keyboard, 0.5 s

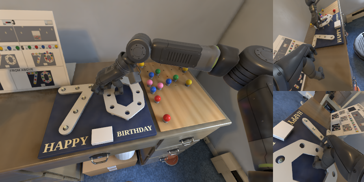R -81 357 286, 0 100 0, -100 0 -7, 23, tips 17 21 107, 18 73 108, 6 45 63, -10 43 56, -22 42 51. L -409 259 117, 0 100 0, -74 0 -68, 32, tips 16 -15 108, 16 -79 109, 6 -44 74, -10 -40 66, -21 -39 59. Base. Head -15 33. Camera 411, 6 75 66, 100 -8 0

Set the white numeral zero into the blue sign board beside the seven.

R> a2 f8 s1 x14
